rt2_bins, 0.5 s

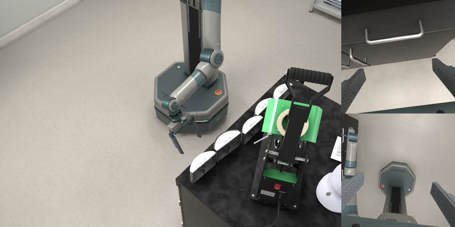R 519 59 1031, 0 0 -100, 0 -100 0, 128. L 569 541 116, 0 48 -88, 100 0 0, 128. Camera 1329 1315 1767, -40 -47 -79, -70 71 -7

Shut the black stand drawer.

1 128 128 128 128 128 128 0 128 128 128 128 128 128 0
